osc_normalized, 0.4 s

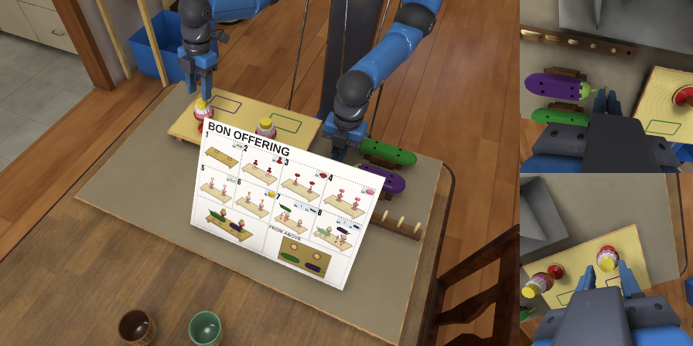R 468 -268 921, 17 -3 -98, -16 -99 0, 43. L 463 142 841, 4 -1 -100, 0 -100 1, 7. Base. Camera 1095 247 1595, -53 -29 -80, -44 90 -3

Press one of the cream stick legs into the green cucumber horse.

[0.000, 0.000, 0.000, 0.000, 0.000, 0.000, 0.08, -0.518, 0.283, 0.068, 0.011, 0.005, 0.000, 0.99, 0.000, 0.000, 0.000]
